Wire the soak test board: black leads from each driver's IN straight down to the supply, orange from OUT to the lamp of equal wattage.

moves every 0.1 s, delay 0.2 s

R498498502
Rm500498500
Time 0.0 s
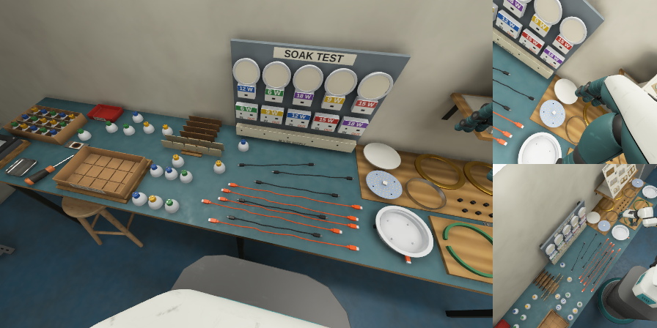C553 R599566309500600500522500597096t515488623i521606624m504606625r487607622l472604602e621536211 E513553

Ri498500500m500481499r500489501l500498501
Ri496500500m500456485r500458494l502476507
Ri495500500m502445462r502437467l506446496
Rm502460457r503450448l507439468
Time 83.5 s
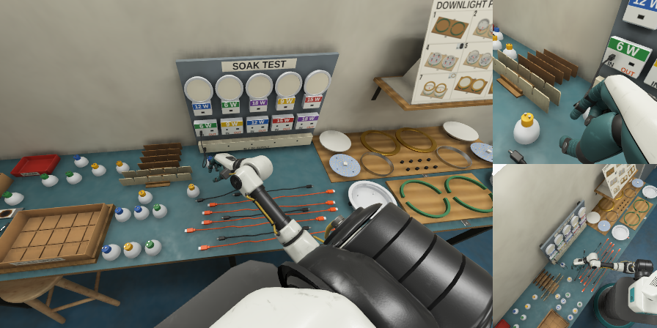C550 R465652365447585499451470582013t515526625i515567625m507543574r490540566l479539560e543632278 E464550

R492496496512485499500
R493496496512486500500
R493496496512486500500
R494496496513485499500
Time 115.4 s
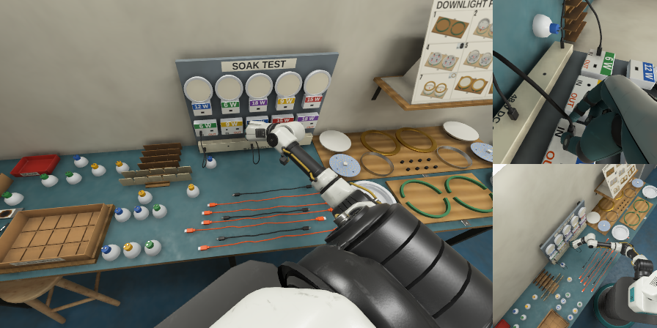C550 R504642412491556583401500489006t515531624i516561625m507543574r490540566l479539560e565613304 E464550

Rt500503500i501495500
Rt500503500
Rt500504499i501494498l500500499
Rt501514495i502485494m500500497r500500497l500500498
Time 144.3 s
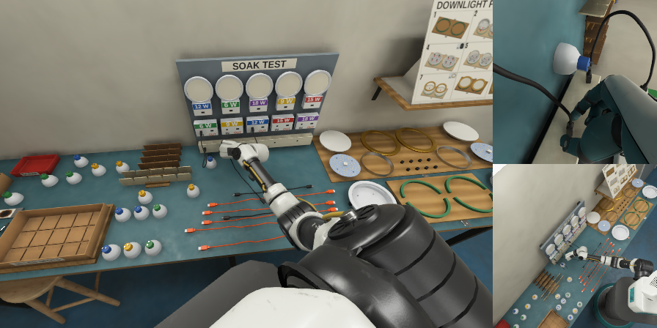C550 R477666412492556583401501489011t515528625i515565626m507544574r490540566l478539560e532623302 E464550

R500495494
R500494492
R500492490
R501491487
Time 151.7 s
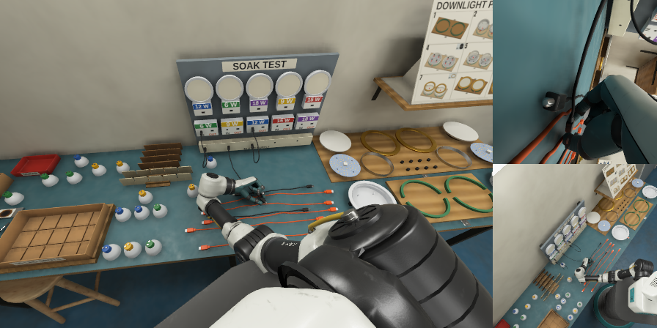C550 R512677353571556457552500585006t512533625i515563626m507544574r490540566l478539560e504626288 E464550

Rt502506500i501491499
Rt503502499i501494498
Rt503508498i502488497m500500499r500500499l501500499
Rt504514496i503483495m500500497r500500497l501500497
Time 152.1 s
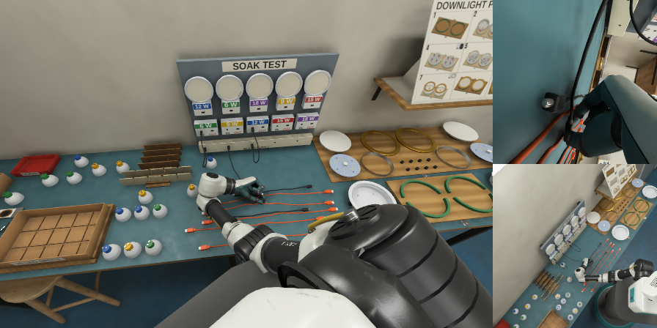C550 R512677353571556457552499586001t512536625i515560627m507544574r490540566l478539560e504626288 E464550

Rt504516495i503481494
Rm500500497r500500497l501500497
Rm500500497r500500497l501501497
Rt504515495m500500497
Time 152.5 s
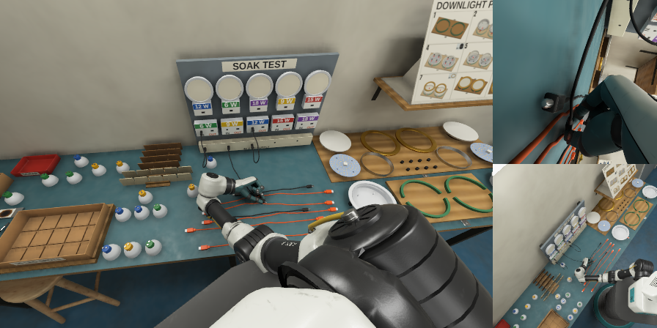C550 R512677353571556457552499586000t512537625i515559627m507544571r490540563l479539557e504626288 E464550

Rm500500497r500500497l500500498
Rm500500497l500500498
R500499498t504517494i504480492m500500497r500501497l500500498
R499489500t504519493i504478491m500500497l500501498
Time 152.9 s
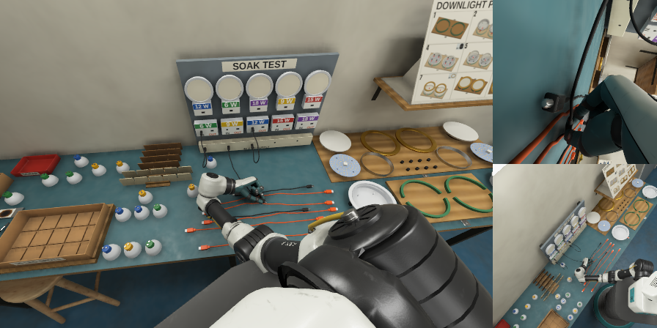C550 R512677353571556457552499586000t512537624i515559627m507544567r490540560l479539554e504626288 E464550

R499477503499498501500m500500497
R498466512498493501500t504517494i501481493m500501498r499501499l500501499
R498461519497489502500t504512497i501487496m500501498l500501499
R497461522496485503500t505510497i502489496m500501499r500501499
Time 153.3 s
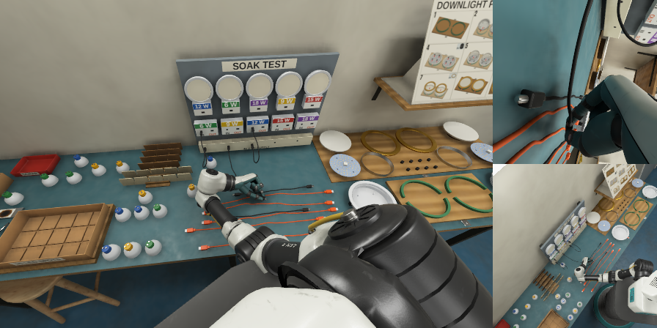C550 R512671354572556458550501587000t511537624i516557626m507544564r490541557l479540552e505626287 E464550

R497465522496482503500r500502499l500501500
R496469520497481503500t504512497i502488496m500500501
R495472518498481503500t503515496i502487496
R495474517498481503500t503513496i502489496
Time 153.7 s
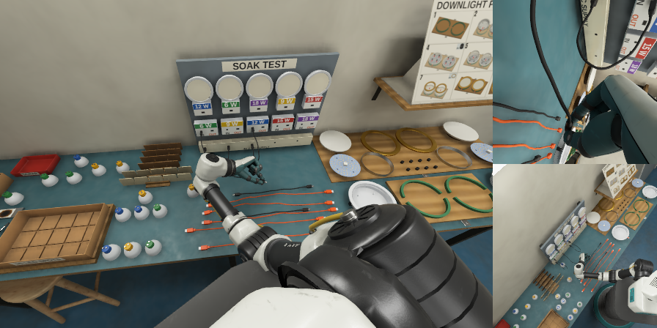C550 R511656364577557472529508595001t512535625i516557626m507545562r490543556l478542551e507627287 E464550

R495476516498481502500t503514495i502486495
R494476515499480502500t503511497i502489497
R492478513499481502500
R492480512499481502500t503513497i502487496
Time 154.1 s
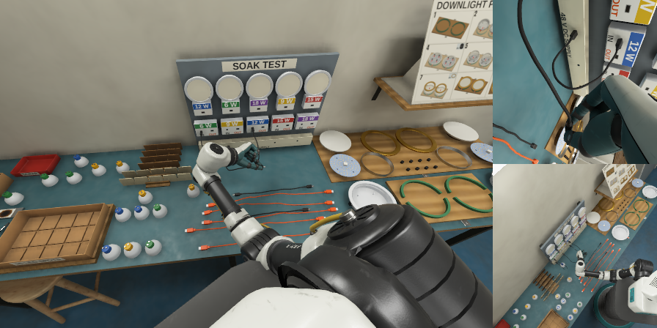C550 R509646373580560492501511599000t512536625i516557626m507545563r490543556l478542551e509628286 E464550

R492481511500481502500t503511497i501489496m500500499
R491483510501481502500t503512497i501488496
R490484510501481502500i502489496
R490485510501481502500m500500501
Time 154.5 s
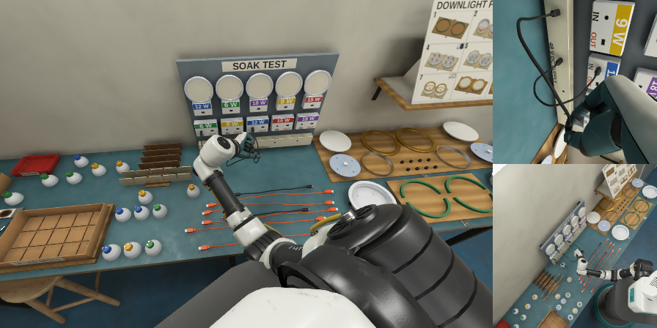C550 R505638379577562514472512595001t512535625i516557627m507545563r490543556l478542551e510628285 E464550

R490486510501480502500t504513496i502488496
R489488509502480502500t503512496i501489496
R488490509502481501500t503513496i501487496
R488491509502481501500t503511497i501489497m500500499
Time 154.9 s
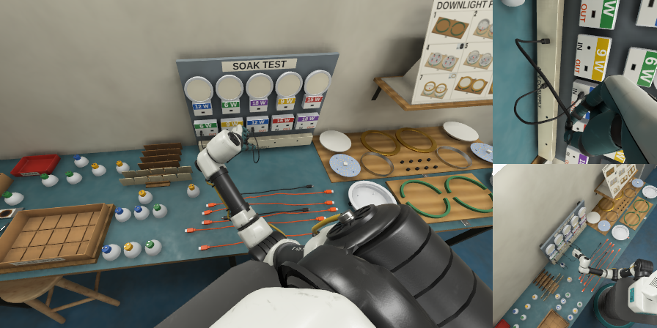C550 R501633385568564536446510584000t512536625i517557626m507545564r490543556l478542551e513629285 E464550

R488492509502481501500t504512496i502488496
R488495508502481502500t504514496i503486495
R488496508502481502500t504516495i503484494
R487498509503481501500t504518494i502483493
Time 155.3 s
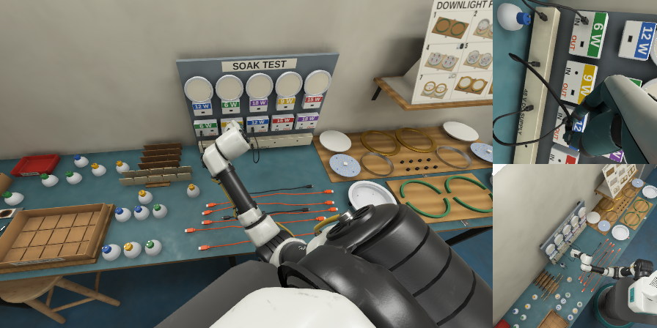C550 R495630390554563555425507566001t512536625i516557627m507545563r490543556l478542551e518630286 E464550

R487499509503480501500t504519494i502482493
R487501509503481501500t505521492i503480492
R487503509503481501500t506521493
R488505509503481501500
